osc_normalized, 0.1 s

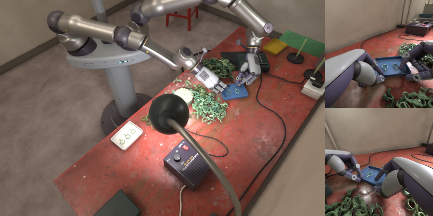R 389 580 21, -8 67 -74, 96 25 13, 0, tips 17 35 137, 24 67 138, 6 36 98, -11 31 88. L 380 667 17, 16 -47 -87, -96 -29 -1, 0, tips 18 -42 137, 23 -57 138, 6 -34 92, -11 -29 79. Camera 1075 261 817, -60 1 -80, 9 99 -6

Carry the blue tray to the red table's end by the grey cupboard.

[0.000, 0.003, -0.015, 0.000, 0.000, 0.000, 1.00, 0.000, 0.000, 0.000, 0.000, 0.000, 0.000, 0.000, 0.000, 0.000, 0.000, 0.000, 0.000, 0.000, 0.000, 0.000, 0.000, 0.000, 0.000, 1.00, 0.000, 0.000, 0.000, 0.000, 0.000, 0.000, 0.000, 0.000, 0.000, 0.000, 0.000, 0.000]
